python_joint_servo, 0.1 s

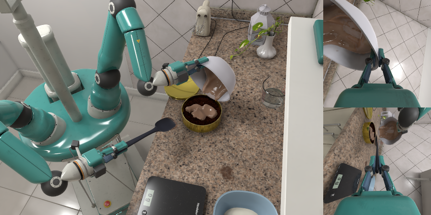R joints -15 37 97 63 66 -32, 454 109 203, -21 94 -28, -6 27 96, 7. L joints 8 1 137 -112 99 67, 328 513 283, 5 100 2, -33 0 94, 6. Torso joints 547. Camera 960 66 989, -58 23 -78, 47 88 -9
right.servo_j([-0.268, 0.640, 1.697, 1.098, 1.154, -0.567])
right.gripper.move(0.007)
left.servo_j([0.141, 0.023, 2.394, -1.959, 1.725, 1.171])
left.gripper.move(0.006)
torso.move(0.547)

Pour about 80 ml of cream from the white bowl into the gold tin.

right.servo_j([-0.267, 0.641, 1.698, 1.102, 1.155, -0.570])
right.gripper.move(0.000)
left.servo_j([0.140, 0.025, 2.395, -1.963, 1.731, 1.174])
left.gripper.move(0.000)
